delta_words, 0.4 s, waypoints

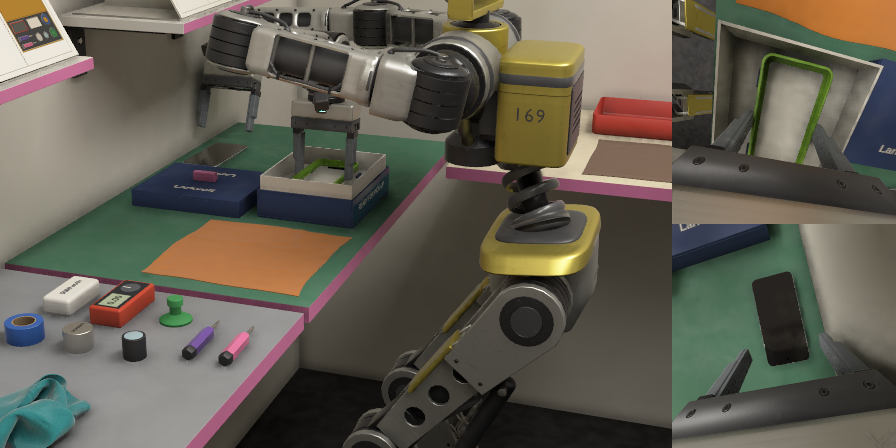R -221 581 2186, -14 91 -38, -94 0 35, 94. L -18 575 1849, -3 99 -10, -95 0 32, 80. Base. Camera 639, 0 34 94, 100 0 0

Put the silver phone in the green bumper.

R away 1 tipaway 0 L down 5 away 1 tipaway 0 close 2 B500500500
